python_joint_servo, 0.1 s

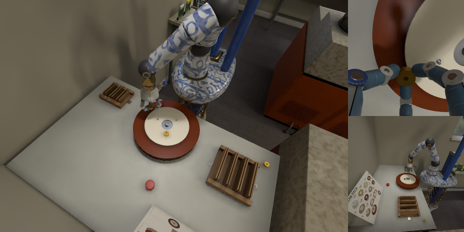R joints -33 37 -59 130 50 43 -100, 383 -101 119, -2 1 -100, 80 60 -1, 20, tips 0 -18 145, 16 9 145, -15 9 145. Torso joints 580. Base. Camera 819 199 810, -53 -20 -82, -46 88 8
arm.servo_j([-0.569, 0.649, -1.033, 2.266, 0.876, 0.747, -1.741])
arm.gripper.move(0.020)
arm.move_thumb(0.000, -0.018, 0.145)
arm.move_index(0.016, 0.009, 0.145)
arm.move_middle(-0.015, 0.009, 0.145)
torso.move(0.580)
base.move(0.000, 0.000, 0.000)

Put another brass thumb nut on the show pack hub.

arm.servo_j([-0.570, 0.577, -0.951, 2.264, 0.775, 0.696, -2.047])
arm.gripper.move(0.005)
arm.move_thumb(0.000, 0.004, 0.132)
arm.move_index(-0.012, -0.008, 0.126)
arm.move_middle(0.012, -0.007, 0.126)
